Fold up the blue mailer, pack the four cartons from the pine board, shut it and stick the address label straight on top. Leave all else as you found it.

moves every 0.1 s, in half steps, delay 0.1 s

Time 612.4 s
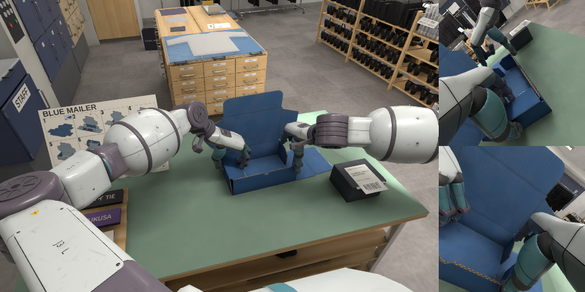C540 R554657427496598518479482596078t521489653i522621655m508554591e675601362 L503662417500600508403502475050t520474653i530404655m506405653e419591316

hold
Ri499506498
R500502497497502500500t500499500
R501504493494504498500t501500500i499504499 L500502500497502503500
R502504494494504498500t500497499i500506498
R501504498493502499500
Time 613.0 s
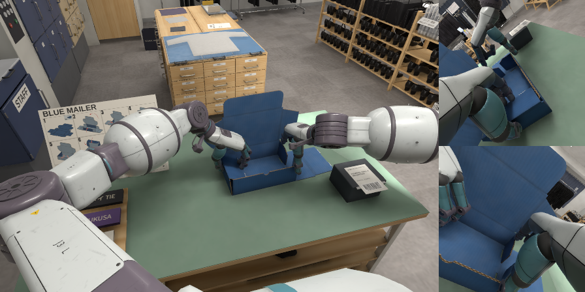C540 R554658426497599515480485597080t521489653i521625654m509554593e674601362 L503662417500600508403502475050t520474653i530404655m506405653e419591316

R502506501493500499500
R502508501491500498500t500499500 Lt501476494
R502510501491500498500e495492506 L498500499
R500510503491500498500
R499510504 L496500499
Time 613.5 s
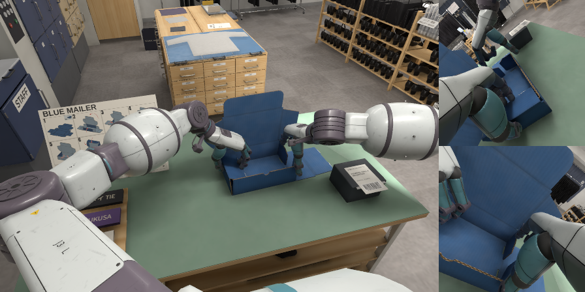C540 R554659426498600509480491598086t521486652i521630652m509554593e673600363 L503661417500600508403502476050t520474653i530404655m506404653e419591316

R498510506496500499500
R498510509 L497502500t501476494i500518497m501508500
R497510510i501499501 Lt501475494i500519497
Ri502499501
hold
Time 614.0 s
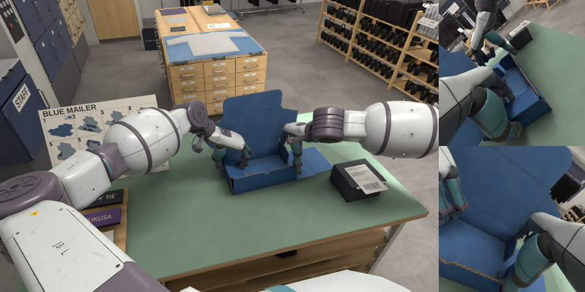C540 R554659428498600509481491598085t521486652i520629653m509554593e672600364 L503661417500600508403502475049t521473653i530403655m506404654e419591316

hold
Ri502500500 Lt500477494i499518496
Lt502479495i500518497m500509498
L500500500497498500500t502485497i500514498m500508499
Ri502500500 L501498498500496497500t501497500i500508499m500504500
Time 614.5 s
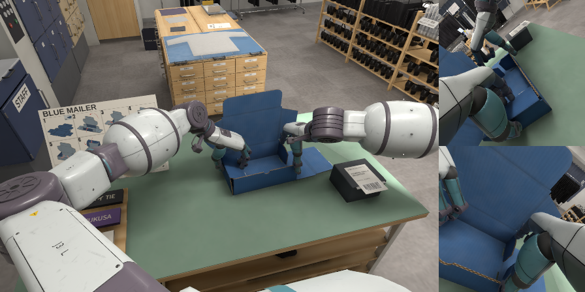C540 R554659428498600509481491598085t521486652i521629653m509554593e672600364 L503661417500600508403502475049t521473653i530403655m506404654e419591316

Ri502500500 L496494499501496493500t500504500i500503499m500502500
L491492498502498491500t500505500m500501500
L492494501501500493500t500504500m500501500
Ri501496501 Li500504500
R500510503i500493502 L499500502
